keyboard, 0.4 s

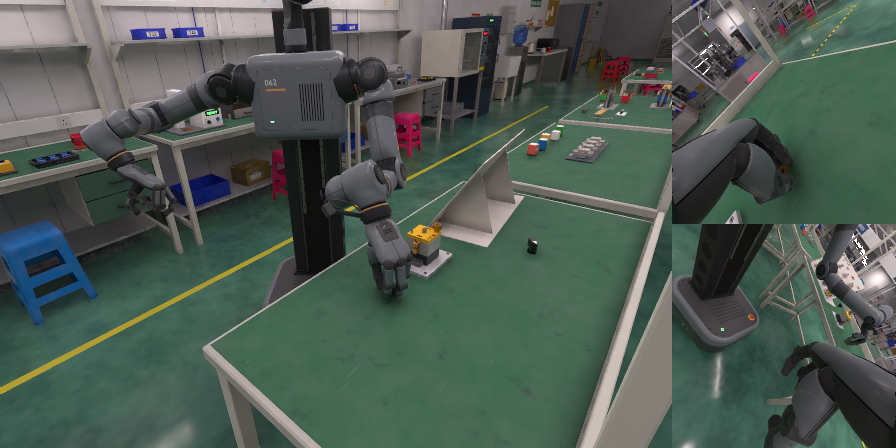R -516 402 889, -13 96 -23, 99 15 7, 36, tips 17 10 114, 27 82 115, 6 44 74, -13 40 67. L 77 460 606, 0 100 1, -44 -1 90, 10, tips 17 -33 124, 25 -60 125, 6 -61 125, -13 -40 62. Base. Camera 1163, -2 46 89, 100 5 0

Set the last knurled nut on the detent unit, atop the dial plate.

R> x1 L> d5 r21 w8 k1 e2 x10 middle 0 1 -1 ring 0 -1 -4
